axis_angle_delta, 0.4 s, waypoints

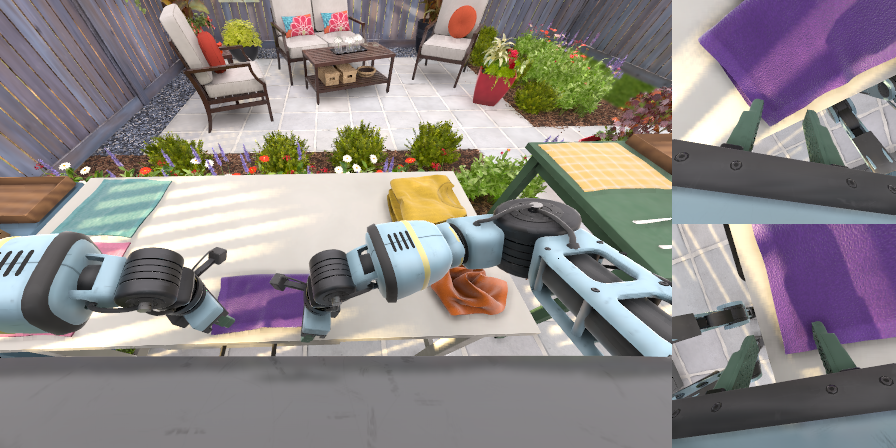R 312 65 812, -7 28 -96, 100 -1 -8, 61. L 321 253 846, 7 -6 -100, -64 -77 0, 46. Base. Head 0 52. Camera 161 0 1362, 62 0 -78, 0 -100 0

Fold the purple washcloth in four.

right position: -0.1 -0.1 0.7; rotation: -0.23 -0.95 0.23 2.7; gripper: 5.5
left position: -1.2 0.9 -0.7; rotation: -0.15 -0.17 -0.97 18.4; gripper: 3.8
base: 0.0 0.0 0.0
head: 0.1 0.0
